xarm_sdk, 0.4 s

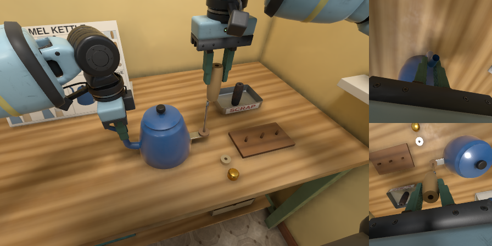R 543 -179 1027, 0 0 -100, -2 100 0, 31. L 545 57 900, -1 0 -100, 100 6 -1, 14. Camera 218 -21 1231, 68 -18 -71, -25 -97 0
right.set_servo_cartesian([543.3, -179.4, 1026.7, 179.9, 0.1, -179.1])
right.set_gripper_position(239)
left.set_servo_cartesian([545.4, 57.4, 900.0, -179.7, -0.2, 93.7])
left.set_gripper_position(108)

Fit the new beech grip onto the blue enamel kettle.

right.set_servo_cartesian([543.1, -169.0, 1016.4, 180.0, 0.1, -179.1])
right.set_gripper_position(0)
left.set_servo_cartesian([545.4, 57.6, 900.1, -179.8, -0.2, 93.7])
left.set_gripper_position(73)
